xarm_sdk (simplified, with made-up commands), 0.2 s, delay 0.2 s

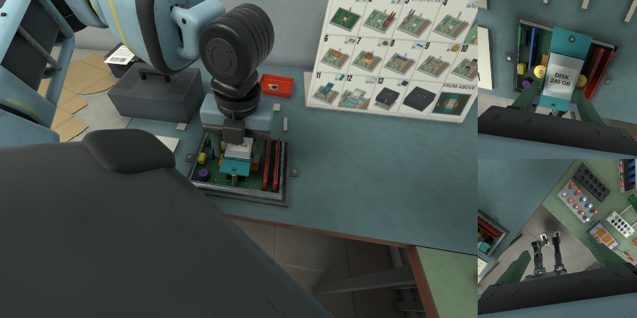R 387 -192 316, 0 0 -100, 0 -100 0, 110. L 378 224 79, 0 1 -100, 56 -83 -1, 70. Base. Head 43 54. Camera 198 50 399, 43 40 -81, 69 -73 0
right.set_servo_cartesian([387.2, -191.6, 316.1, -180.0, 0.1, 0.0])
right.set_gripper_position(850)
left.set_servo_cartesian([377.7, 223.9, 79.0, -179.5, -0.1, 34.1])
left.set_gripper_position(537)
base.move(0.0, 0.0, 0.0)
head.move(43.2, 53.9)

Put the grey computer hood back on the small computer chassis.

right.set_servo_cartesian([387.2, -191.7, 316.1, -180.0, 0.1, 0.0])
left.set_servo_cartesian([380.6, 246.5, 125.0, -179.6, -0.1, 28.2])
left.set_gripper_position(499)
base.move(-0.2, 0.1, 0.0)
